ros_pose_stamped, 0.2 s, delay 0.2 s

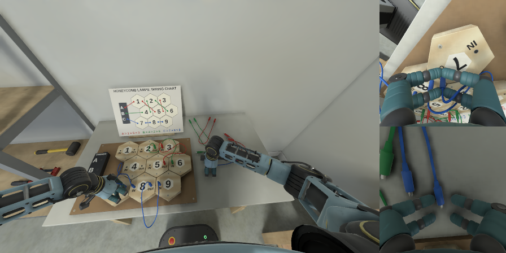R 422 -137 -7, 0 2 -100, -99 12 0, 23, tips 19 -19 109, 19 20 109, -19 20 109, -19 -20 109. L 327 286 62, 17 -18 -97, 70 71 -1, 0, tips 19 4 110, 19 -7 110, -19 -9 107, -19 8 106. Base. Head -5 48. Camera 128 -7 673, 67 -6 -74, -9 -100 0
right_pose: {position: {x: 0.4220, y: -0.1373, z: -0.0073}, orientation: {x: -0.664, y: 0.748, z: 0.005, w: 0.007}}
right_gripper: {position: 0.0233}
right_thumb: {thumb_x: 0.0186, thumb_y: -0.0192, thumb_z: 0.1088}
right_index: {index_x: 0.0186, index_y: 0.0203, index_z: 0.1087}
right_middle: {middle_x: -0.0186, middle_y: 0.0199, middle_z: 0.1086}
right_ring: {ring_x: -0.0186, ring_y: -0.0199, ring_z: 0.1091}
left_pose: {position: {x: 0.3269, y: 0.2863, z: 0.0616}, orientation: {x: 0.376, y: 0.918, z: -0.054, w: 0.113}}
left_gripper: {position: 0.0000}
left_thumb: {thumb_x: 0.0186, thumb_y: 0.0042, thumb_z: 0.1099}
left_index: {index_x: 0.0186, index_y: -0.0068, index_z: 0.1102}
left_middle: {middle_x: -0.0186, middle_y: -0.0089, middle_z: 0.1067}
left_ring: {ring_x: -0.0186, ring_y: 0.0084, ring_z: 0.1062}
base: {forward: 0.0000, left: 0.0000, turn_left: 0.000}
head: {pan: -0.087, tilt: 0.837}

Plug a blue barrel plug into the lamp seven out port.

right_pose: {position: {x: 0.4234, y: -0.1371, z: -0.0099}, orientation: {x: -0.665, y: 0.747, z: 0.007, w: 0.008}}
right_gripper: {position: 0.0261}
right_thumb: {thumb_x: 0.0186, thumb_y: -0.0223, thumb_z: 0.1109}
right_index: {index_x: 0.0186, index_y: 0.0212, index_z: 0.1105}
right_middle: {middle_x: -0.0186, middle_y: 0.0199, middle_z: 0.1085}
right_ring: {ring_x: -0.0186, ring_y: -0.0199, ring_z: 0.1085}
left_pose: {position: {x: 0.3270, y: 0.2872, z: 0.0675}, orientation: {x: 0.376, y: 0.919, z: -0.053, w: 0.108}}
left_thumb: {thumb_x: 0.0186, thumb_y: 0.0001, thumb_z: 0.1066}
left_index: {index_x: 0.0186, index_y: -0.0005, index_z: 0.1058}
left_middle: {middle_x: -0.0186, middle_y: -0.0055, middle_z: 0.1062}
left_ring: {ring_x: -0.0186, ring_y: 0.0056, ring_z: 0.1068}
base: {forward: 0.0000, left: 0.0001, turn_left: 0.000}
